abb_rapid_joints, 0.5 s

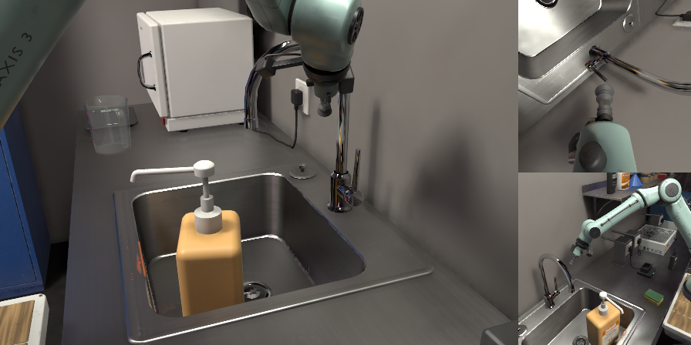R joints -2 36 44 94 -13 27 56, 835 306 255, 25 53 -81, 13 81 57, 40. Camera 494 -406 485, 27 88 -40, 95 -31 -3
MoveAbsJ [-2.3,35.5,44.4,93.6,-13.5,27.4,56.2], vmax, fine, tool0;
g_MoveTo 40.0;

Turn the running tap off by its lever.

Stop;
